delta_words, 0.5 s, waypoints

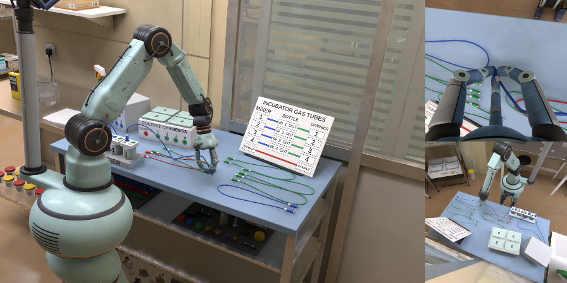R 32 830 1536, 20 94 -26, -59 33 74, 8, tips 0 -14 145, 10 5 146, -11 5 145. Base. Camera 897, 2 42 91, 100 -5 0

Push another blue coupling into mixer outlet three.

R left 20 up 50 away 80 tipnear 10 ccw 19 tipright 7 close 5t500515492i476489483m524489484 B500500500
